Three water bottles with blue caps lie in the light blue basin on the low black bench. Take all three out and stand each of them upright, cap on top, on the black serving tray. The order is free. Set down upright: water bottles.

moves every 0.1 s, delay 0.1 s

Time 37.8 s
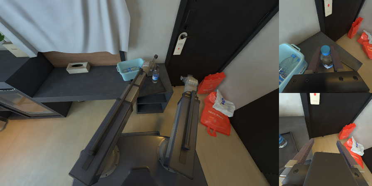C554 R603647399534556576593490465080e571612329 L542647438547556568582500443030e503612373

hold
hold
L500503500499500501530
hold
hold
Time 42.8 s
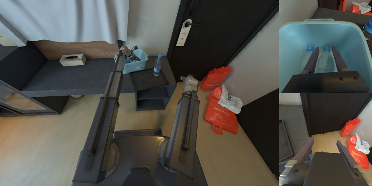C554 R603647399534556576593490465080e571612329 L503657471564571531544500410044e462612425

L502507499498508505500
L504511501497503508500
L507516502496500511500
L507518502495500514493
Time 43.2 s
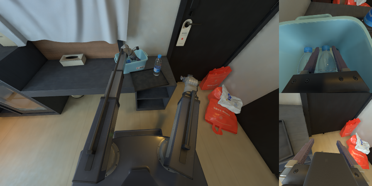C554 R603647399534556576593490465080e571612329 L504661471559577523535500406044e464612431

L505518502494500515500
L500516502494499515500
L499510501496499510500
L499503500499500504500
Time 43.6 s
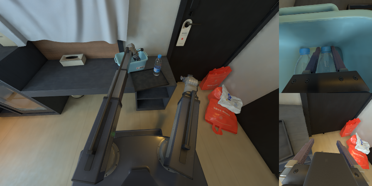C554 R603648399534556576593490465080e571612329 L506668472542589516536500407037e475612436

hold
L500499499500500500463
hold
hold
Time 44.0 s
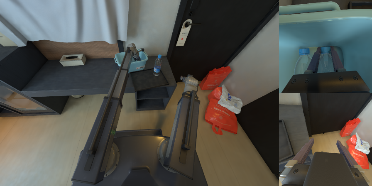C554 R603648399534556576593490465080e571612329 L506669472541590516536500407032e477612437

hold
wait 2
L500494500502500495500
L500488500504500489500
L500481499505499485500
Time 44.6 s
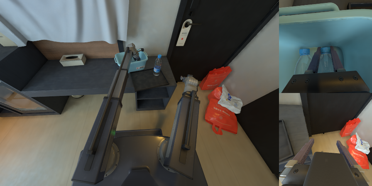C554 R603648399534556576593490465080e571612329 L506668472544588517535501406030e476612436

L500478499506500484500
L500477499506500485500
L499479500505500487500
L500486500503500492500
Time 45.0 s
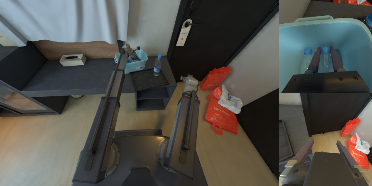C554 R603648399534556576593490465080e571612329 L506660471561575524535501406030e467612432

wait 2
L500498500500500499500
hold
R500497499 L500496499
R500493499e500495499 L500492499e499495499
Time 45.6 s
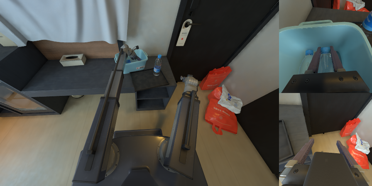C554 R603648399534556576593490465080e571612329 L506658472565572525535500407030e464612431

R500488499e500490500 L499487500e499490499
R499483499e500485500 L499484500e500485500
R499479499e500481500 L499480499e500481499
R500476500e500479500 L500476499e500479499
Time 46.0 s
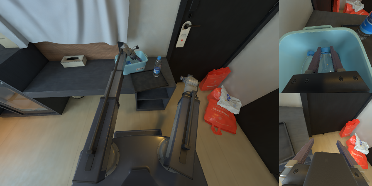C554 R603648399534556576593490465080e571613328 L506657472565571525535500407030e463613431

R500472500e500477499 L500472499e499477499
R500469500e499477498 L499469500e497477498
R499470499e499477498 L499470499e498477498
R500472499e499477499 L499471499e499477499
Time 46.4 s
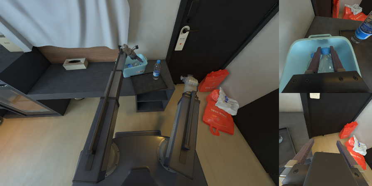C554 R603647399534554576593490465080e571614328 L506657472567570525535500406030e463614431

R500474499e500478500 L500473499e501478500
R500472500e500477500 L500473500e500477500
R500472500e500477500 L500473500499500503500e500477500
R500473499e500477500 L500472499e500477499
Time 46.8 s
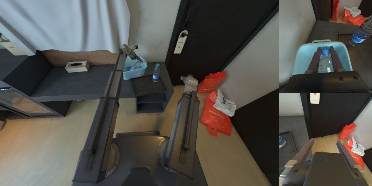C554 R603647399534554577593490465080e571614328 L506656472567570525535500406030e463614430

R500473499e500477500 L500472499e500477499
R499472499e499477500 L500472499e500477499
R499472500e499477500 L499472499e499477500
R500473500e500477500 L499472499e499477499
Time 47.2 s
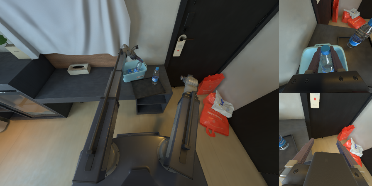C554 R603647399534554577593490465080e571614328 L506657471566570525535500406030e463614430

R500473499e500477500 L499471500e499477500
R500473499e500477499 L500472499e499477500
R500473499e500477500 L499472499e499477499
R500472499e500477499 L500471499e499477499
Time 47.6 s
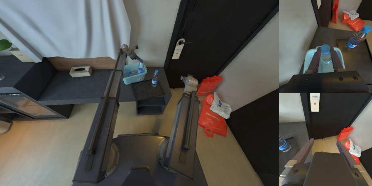C554 R603647399534554577593490465080e571614328 L506657471566570525535500406030e463614430

R499472499e499477499 L499471499e498477499
R499472499e499477500 L499471499e498477499
R500473499e500477500 L499471499e499477499
R500472499e500477500 L499470499e498477499
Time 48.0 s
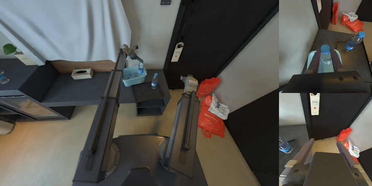C554 R603647399534554577593490465080e571614328 L506657471566570525535500406030e463614430

R500473499e500477500 L499471499e499477499
R499473499e500477500 L499471499e499477499
R500473499e500477500 L500472499e500477500
R500475499e500477501 L500474499e501477500
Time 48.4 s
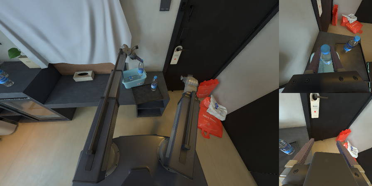C554 R603647399534554577593490465080e571614328 L506657471566570525535500407030e463614430

R500479499e501477502 L500478499e502477501
R499484500e501483502 L499482499e501483500
R499490500e500490501 L499488499500500500500e501490500
R500495499 L499494499
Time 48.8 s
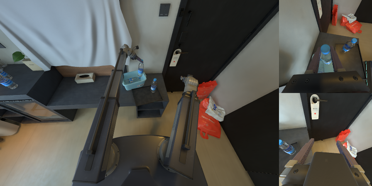C554 R603648399534556576593490466080e571613329 L506658471565572525535500406030e464613431

hold
hold
hold
L503496489
L507495479501500499500
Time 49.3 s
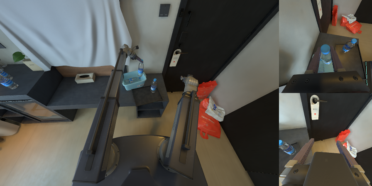C554 R603648399534556576593490465080e571612328 L506658471565572525535500406030e463612431

R499498499 L511494467501500498500
L512494461
L514494456500500498500
L516494453500500498500
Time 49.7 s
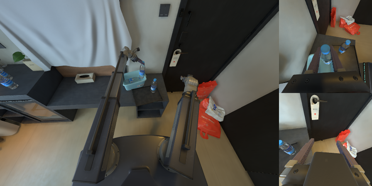C554 R603648399534556576593490465080e571612328 L510656460567570526536501407030e466612418

L516493452501500498500
L516493452501500498500
L516495452
L515497453
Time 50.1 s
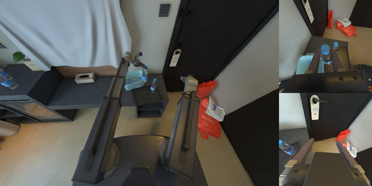C554 R603648399534556576593490465080e571612328 L517655440569567527536501407030e470612398

L514497456
L513497461500501499500
L510497469
L508498475
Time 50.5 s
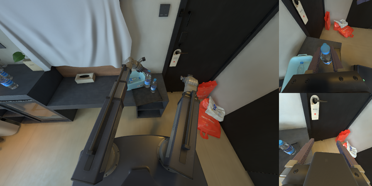C554 R603647399534556576593490465080e571612329 L523654422570566527536500407030e475612381

L503498486
L500498495
hold
hold
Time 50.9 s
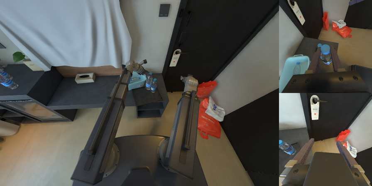C554 R603647399534556576593490465080e571612329 L525654416570566526535500406030e477612374

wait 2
R500500499 L499500499
R500504499e500506500 L499504499e500506499
R500511499e500512500 L500511499e500512499
R499518500e500519500 L500517500e500519499
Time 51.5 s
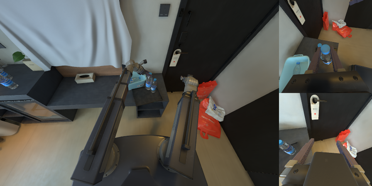C554 R603648399534556576593490465080e571612329 L525654416570566526535500406030e477612375

R499523500e500522501 L499523500500499500500e501522500
R499528500e501523503 L499528499e502523500
R500527499e501523502 L499526499e502523500
R500526499e501523501 L500525499e501523501
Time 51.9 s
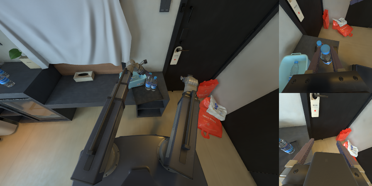C554 R603648399534557575593490466080e571612329 L525655416569568527536500407030e477612374

R499525499e500523501 L499525499e500523501
R499524500e500523501 L499524499e500523501
R500525500e500523501 L499524500e500523501
R500524500e500523500 L499524500e500523501
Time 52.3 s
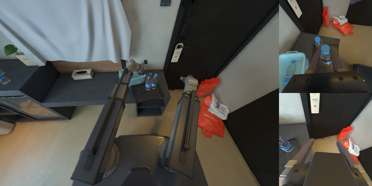C554 R603648399534557575593490466080e571612329 L525655416568568526536500407030e477612374

R500524499e500523500 L499524499e500523500
R499524499e500523500 L499524499e500523500
R499524499e500523500 L499524499e500523501
R499524500e500523500 L499524500e500523501
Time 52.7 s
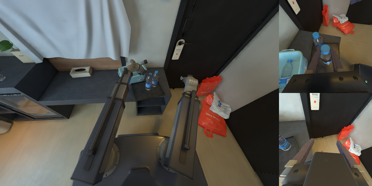C554 R603648399534557575593490466080e571612329 L525655416569568526536500407030e477612375

R500522500e500523500 L499521500e499523500
R500517500e499521498 L500516499e497521499
R500510499e499514498 L500509499e499514500
hold
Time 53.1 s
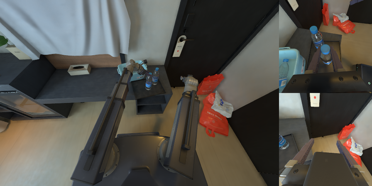C554 R603648399534556575593490466080e571612329 L525654416570567527536500407030e477612374

hold
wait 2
L500504500499501502530
hold
hold
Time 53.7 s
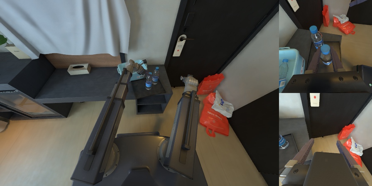C554 R603647399534556576593490465080e571612329 L525653416571565527536500407030e476612375

L501504501
L501503501
hold
hold
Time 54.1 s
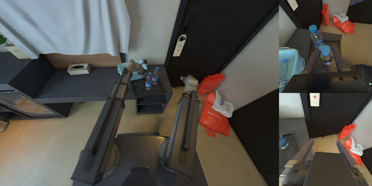C554 R603648399534556576593490465080e571612329 L525654416570566527535500407048e477612375

hold
L498497499501500499500
L495490499502500495500
L491483499503500491500
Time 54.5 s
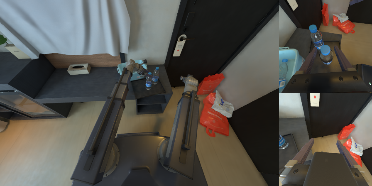C554 R603648399534556576593490465080e571612329 L525654416570566527535500406060e477612374

L487475502505500487500
L483470508506500485500
L478466519506499483500
L476468532506499485500
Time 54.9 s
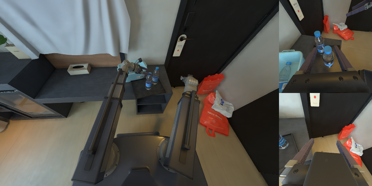C554 R603648399534556576593490466080e571612329 L520645417580552530535500406060e467612373

L476477544504499489500
L478487552502499494484
L481496557501499498500
L484502557500499501500
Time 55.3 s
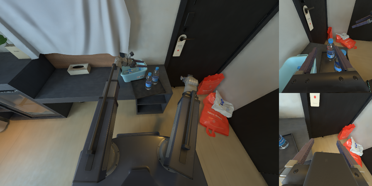C554 R603648399534556576593490466080e571612329 L510636434586537534537500407060e456612388

L485508557499498504500
L486512557498498506500
L487514557497499507500
L488515555497499507500
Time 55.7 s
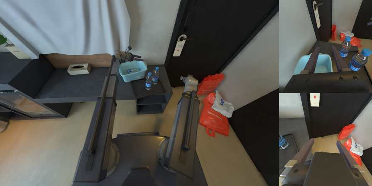C554 R603648399534556576593490465080e571612329 L504639458584542535538500408044e452612411

L489515551497499508500
L491515545497499507500
L493512537497499506500
L495509526498499505500
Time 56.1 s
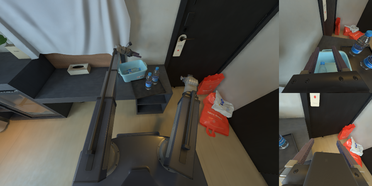C554 R603648399534556576593490465080e571612329 L499645480579552533539500408044e451612434

L497504512
hold
hold
hold
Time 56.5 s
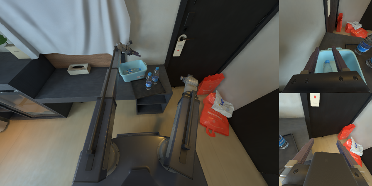C554 R603648399534556576593490465080e571612329 L498648487576556533540500408044e451612441

hold
L500500499
R499504500e500505500 L500504499e500505500
R499511500e500512500 L500510500e500512500
R500518500e500519500 L499518500e500519500
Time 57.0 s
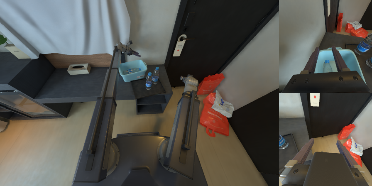C554 R603648399534556576593490465080e571612329 L498648487576556533540500408044e451612441

R500523499e501522501 L499523500e501522501
R500528499e501523502 L500528499e502523501
R500527499e501523502 L500527499e502523501
R500526500e501523502 L500526500e501523501
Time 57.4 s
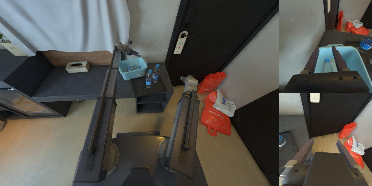C554 R603648399534557575593490466080e571612329 L498648487576557533540500408044e451612441

R500525500e500523501 L499525500e501523501
R499524500e500523500 L500524500e500523500
R499524499e500523500 L500524499e500523500
R500525499e500523500 L500525499e501523500
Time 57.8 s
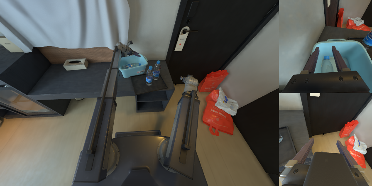C554 R603648399534557575593490466080e572612329 L498648487575557533540500408044e451612441

R500525500e501523501 L500525499e501523500
R500524500e500523501 L500524500e500523500
R500522499e500523499 L499522500e499523500
R500518499e499523498 L499518500e498523499
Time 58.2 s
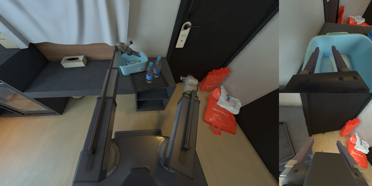C554 R603648399534557575593490466080e571612329 L498648487575557533540500408044e452612441

R500512500e499516498 L500512499e498516499
hold
hold
hold
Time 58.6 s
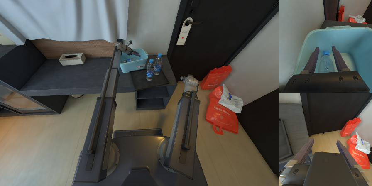C554 R603647399534556576593490465080e571612329 L498648487576556533540500408044e451612441

hold
L497506500501502505500
L495514500502504510500
L496522500499503514500
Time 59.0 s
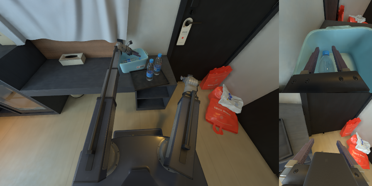C554 R603648399534556576593490465080e571612329 L498648487575557533539501408044e451612441

L497525500496500516500
L499522498495499514500
L500516496496500511500
L504507492
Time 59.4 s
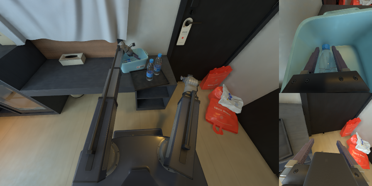C554 R603648399534556576593490465080e571612329 L497658486563572529536506407044e457612443

L506501489499501501500
L507498487
L506498490500501499500
L503497495
